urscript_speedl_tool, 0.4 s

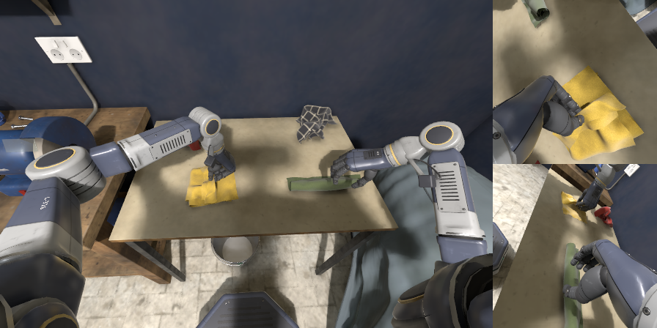R 304 497 342, -8 100 2, -95 -8 29, 40, tips 15 19 125, 21 74 125, 4 74 125, -12 75 122, -28 77 109. L -107 564 403, -47 88 -7, -87 -48 -12, 0, tips 15 -30 124, 18 -45 124, 3 -46 125, -13 -47 121, -27 -49 109. Base. Head -3 50. Camera 1404, 0 77 64, 100 0 0

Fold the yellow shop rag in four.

speedl(in_tool([0.000, 0.000, 0.000, 0.00, 0.00, 0.00]), a=5) # right
rq_move(148) # right
set_thumb([0.000, 0.000, 0.000]) # right
set_index([0.000, 0.000, 0.000]) # right
set_middle([0.000, 0.000, 0.000]) # right
set_ring([0.000, 0.000, 0.000]) # right
set_little([0.000, 0.000, 0.000]) # right
speedl(in_tool([0.002, -0.006, 0.003, 0.01, -0.01, -0.01]), a=5) # left
rq_move(255) # left
set_thumb([0.000, 0.000, 0.000]) # left
set_index([0.000, 0.000, 0.000]) # left
set_middle([0.000, 0.000, 0.000]) # left
set_ring([0.000, 0.000, 0.000]) # left
set_little([0.000, 0.000, 0.000]) # left
set_base([0.000, 0.000, 0.000])
set_head([0.00, 0.00])
